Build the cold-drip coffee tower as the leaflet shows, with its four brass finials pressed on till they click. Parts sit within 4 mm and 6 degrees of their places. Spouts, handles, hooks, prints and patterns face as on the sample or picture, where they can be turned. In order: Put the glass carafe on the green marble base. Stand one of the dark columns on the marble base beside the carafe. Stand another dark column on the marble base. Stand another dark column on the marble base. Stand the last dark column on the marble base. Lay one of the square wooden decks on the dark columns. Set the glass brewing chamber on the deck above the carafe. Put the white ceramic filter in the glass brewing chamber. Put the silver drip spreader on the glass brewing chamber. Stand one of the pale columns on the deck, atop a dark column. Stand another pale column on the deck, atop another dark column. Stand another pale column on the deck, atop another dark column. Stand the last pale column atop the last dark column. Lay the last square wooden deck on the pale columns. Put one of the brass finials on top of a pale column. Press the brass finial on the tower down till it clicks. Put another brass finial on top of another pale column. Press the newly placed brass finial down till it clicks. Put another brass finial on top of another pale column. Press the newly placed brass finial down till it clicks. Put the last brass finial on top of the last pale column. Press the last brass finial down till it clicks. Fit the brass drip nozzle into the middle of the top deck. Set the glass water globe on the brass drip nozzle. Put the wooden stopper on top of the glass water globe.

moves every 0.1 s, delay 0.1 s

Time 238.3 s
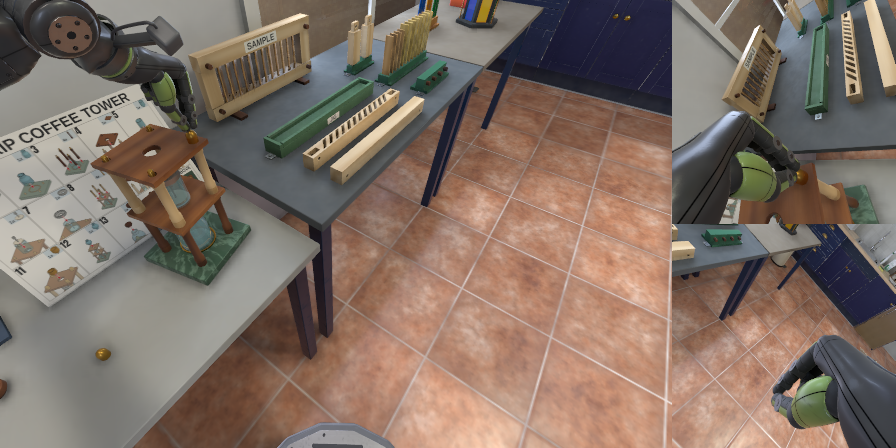C549 R621550355500600500536500593000t514541623i518552626m507544568r490541561l478540555e624548274 L436569371501600507488507401000t515459624i524451625m506450625r490460563l479460557e382537286

Lt500502499i501494500m500494500r500500501l500500501
L499497499499500500500t500512500i502485500m500485500r500500502l500500502
L500498498497500500500t500515501i501486500m500484501l500501503
L500498498497500500500t500513501i500487500m500488501r500500502l500500502
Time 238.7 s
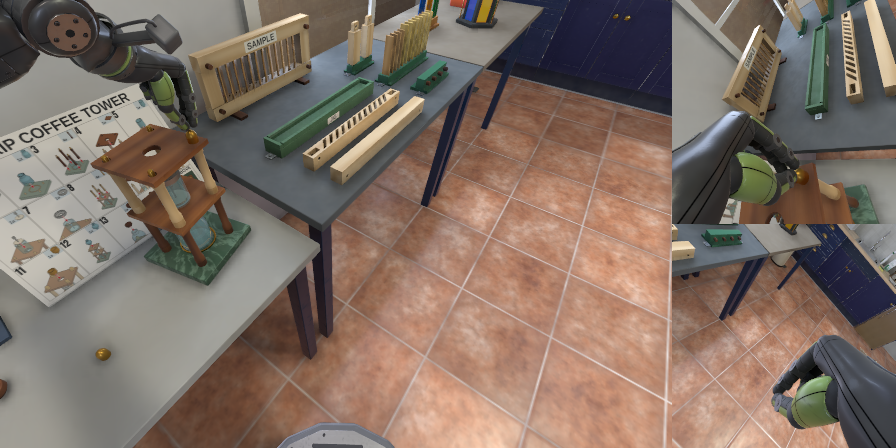C549 R621550355500600500536500593000t514541623i518552626m507544568r490541561l478540555e624548273 L436568371501600506488506401009t515465624i525442625m506440625r490460564l479460558e382537287

Li499493500l500500501
Lm500498500
hold
L499503499
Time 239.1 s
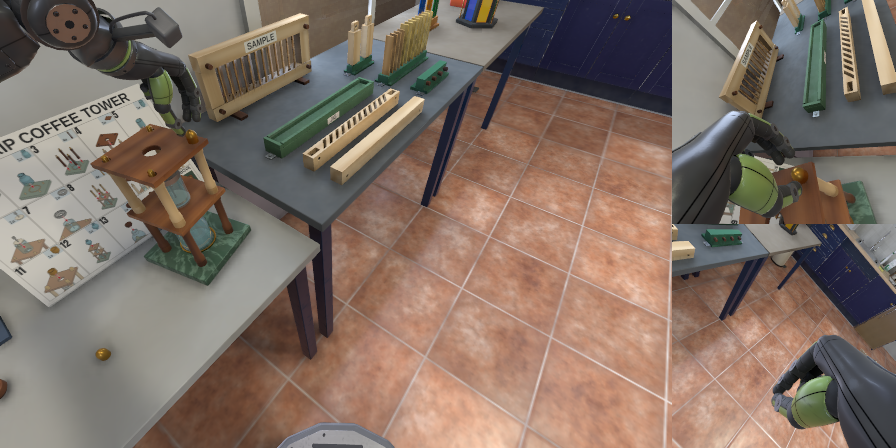C549 R621550355500600500536500593000t514541623i518552626m507544568r490541561l478540555e624548273 L436568370501600503488504401027t515474624i524432625m506432626r490460566l478461559e382537287

L499509499
L500513499
L500513499
Ri500498499 L499509499
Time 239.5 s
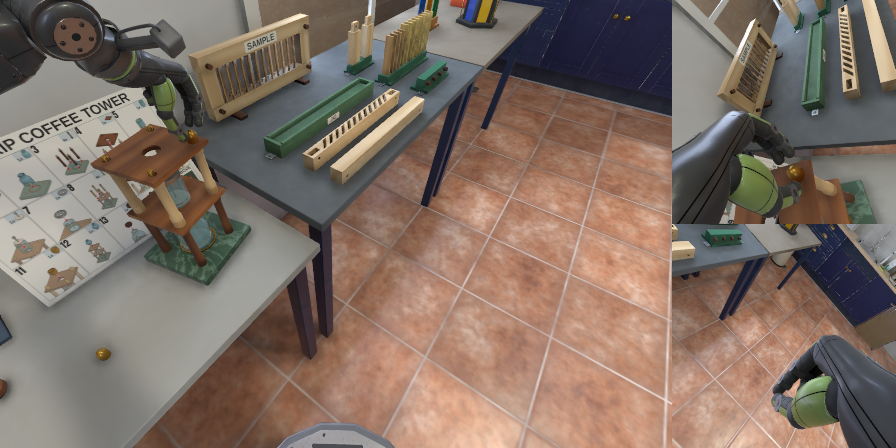C549 R621550355500600500536500593000t514541623i518552626m507544568r490541561l478540555e624548273 L436572370501600503488503401028t515474624i524432625m506432625r490460566l478461559e382539287

L499504499
hold
hold
hold
Lt500494500i500511500m500510500
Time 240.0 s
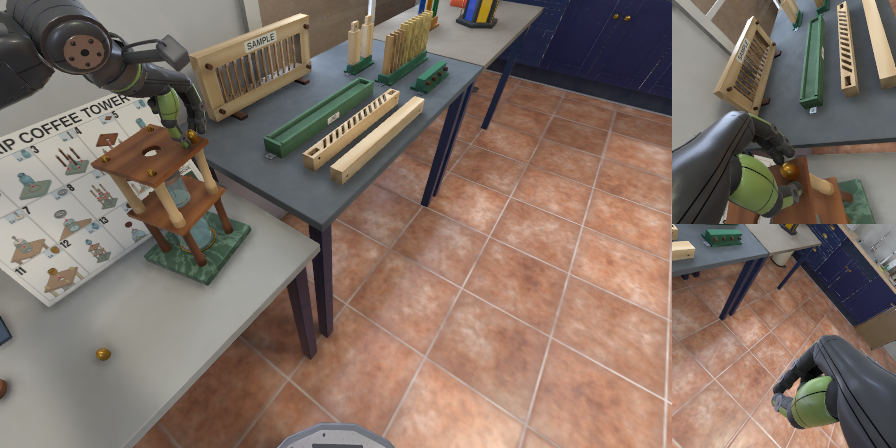C549 R621550355500600500536500593000t514541623i517553626m507544568r490541561l478540555e624548273 L436574370501600504488504401028t515474624i524432625m506432625r490460566l478461559e382539287

hold
Ri501497499 Lt500495500i500507500m500506500
Lt500496500i500503500m500503500
Lt501494498i499504498m500504498
Ri500497499 Lt501487496i498508497m499507497r500500497l501500497
